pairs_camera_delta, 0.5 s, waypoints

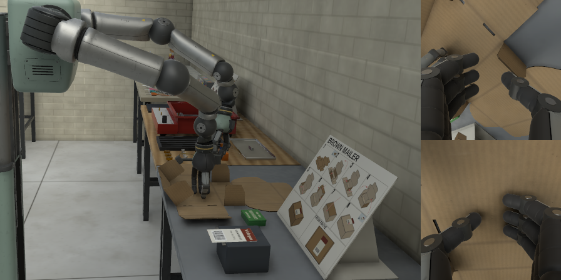R -27 179 1744, -4 97 25, -18 -25 95, 27, tips 0 -22 142, 23 23 144, 0 23 144, -23 23 145. L 23 52 1872, -18 98 -2, 63 13 77, 28, tips 0 23 144, 23 -24 147, 0 -23 146, -23 -23 146. Base. Camera 1415, 5 -97 -24

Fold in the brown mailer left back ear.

R: position x=-4 y=+20 z=-2 rotation rx=-1.1 ry=+0.1 rz=+0.1 grip=+12 thumb thumb_x=+0 thumb_y=-8 thumb_z=+3 index index_x=+0 index_y=+5 index_z=+3 middle middle_x=+0 middle_y=+5 middle_z=+2 ring ring_x=+0 ring_y=+5 ring_z=+2 | L: position x=+11 y=-4 z=+7 rotation rx=-3.2 ry=+57.1 rz=+5.3 grip=+4 thumb thumb_x=+0 thumb_y=+3 thumb_z=+1 index index_x=+0 index_y=+0 index_z=+0 middle middle_x=+0 middle_y=-1 middle_z=+0 ring ring_x=+0 ring_y=-1 ring_z=+0 | base forward=+0 left=+0 turn_left=+0.0
